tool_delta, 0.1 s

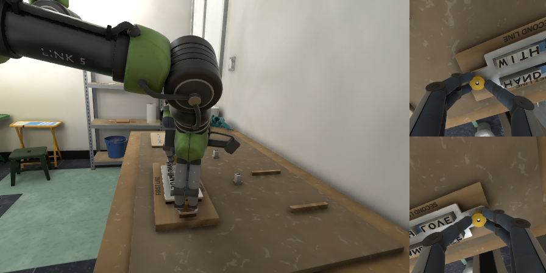R -17 219 348, -1 100 -1, -2 -1 -100, 18, tips 0 -18 144, 12 16 146, -12 18 146. L -76 219 567, 1 100 1, -21 1 -98, 19, tips 0 20 145, 12 -16 146, -12 -17 146. Base. Camera 1080, 2 27 96, 100 -7 0

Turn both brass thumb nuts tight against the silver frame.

R500500500501500566485t500507498i500495499m500493498 L499501500499499566485t500490497i500507498m500507498 B500500500
